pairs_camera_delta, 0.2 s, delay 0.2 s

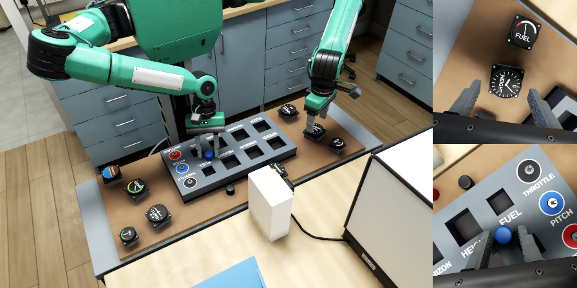R -25 26 1014, 7 91 42, -100 6 4, 40. L 317 -71 1063, 8 70 71, -66 57 -49, 72. Base. Camera 810, -7 -70 -71

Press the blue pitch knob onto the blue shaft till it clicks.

R: position x=+0 y=+4 z=+0 rotation rx=+18.8 ry=-1.2 rz=-0.7 | L: position x=+0 y=+0 z=+0 | base forward=+0 left=+0 turn_left=+0.0
